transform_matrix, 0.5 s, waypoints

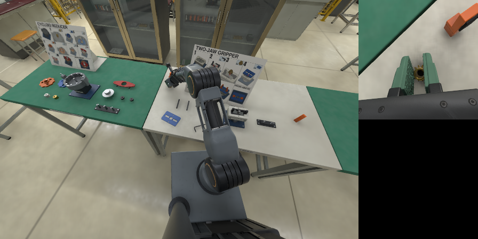R 699 203 32, 50 41 -76, 64 -76 0, 18. Base. Camera 8 163 661, 51 -3 -86, -5 -100 0
matrix: 0.582 0.644 0.496 0.699 0.495 -0.765 0.413 0.203 0.645 0.005 -0.764 0.032; gripper: 0.018
base: 0.000 0.000 0.000

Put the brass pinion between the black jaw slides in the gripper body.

matrix: 0.605 0.608 0.514 0.663 0.462 -0.794 0.395 0.156 0.649 -0.001 -0.761 0.098; gripper: 0.000
